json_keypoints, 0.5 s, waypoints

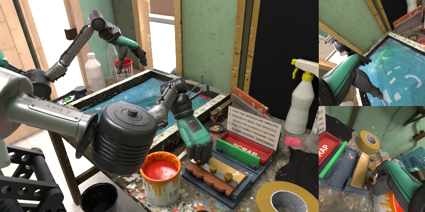R 514 -301 78, -1 1 -100, -7 -100 -1, 7, tips 15 31 124, 15 62 125, 6 44 70, -10 40 62, -21 40 57. L 556 125 234, 0 0 -100, -100 0 0, 96, tips 15 12 123, 21 -106 124, 4 -106 125, -13 -107 122, -28 -104 102. Base. Camera 118 -705 597, 48 72 -51, 81 -58 -7
{"right": {"points": [515.2, -303.1, 197.8, 515.0, -287.9, 78.0, 513.1, -314.8, 77.7], "thumb": [15.5, 31.0, 123.7], "index": [15.4, 62.3, 124.6], "middle": [6.5, 43.8, 70.5], "ring": [-9.9, 40.1, 62.4], "little": [-21.0, 39.8, 56.6]}, "left": {"points": [555.9, 124.9, 354.1, 497.7, 125.0, 234.2, 613.7, 125.0, 234.0], "thumb": [15.0, 12.0, 123.1], "index": [21.1, -105.7, 124.2], "middle": [4.0, -106.2, 125.3], "ring": [-12.6, -106.9, 121.5], "little": [-28.1, -104.4, 102.2]}, "base": [0.0, 0.0, 0.000]}

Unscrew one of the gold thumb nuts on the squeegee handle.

{"right": {"points": [515.8, -304.5, 198.0, 506.9, -296.9, 78.1, 522.5, -309.5, 77.8], "thumb": [16.3, 45.7, 119.2], "index": [17.4, 48.7, 120.2], "middle": [6.5, 43.9, 65.5], "ring": [-9.9, 40.5, 58.2], "little": [-21.3, 40.9, 52.8]}, "left": {"points": [555.7, 124.8, 354.1, 497.5, 124.9, 234.2, 613.5, 124.9, 234.1]}, "base": [0.0, -0.1, 0.000]}
